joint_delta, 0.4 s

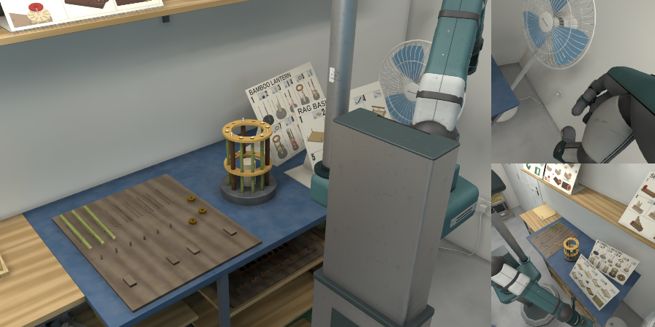R joints -21 22 109 12 0, 581 218 1155, 1 0 -100, 93 36 1, 10, tips 17 30 107, 18 65 108, 6 44 74. Torso joints 778. Base. Camera -908 -506 1764, 56 67 -48, 76 -65 -2

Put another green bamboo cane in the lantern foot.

R500502497502500501t500500500i500500500m500500500 B501500521
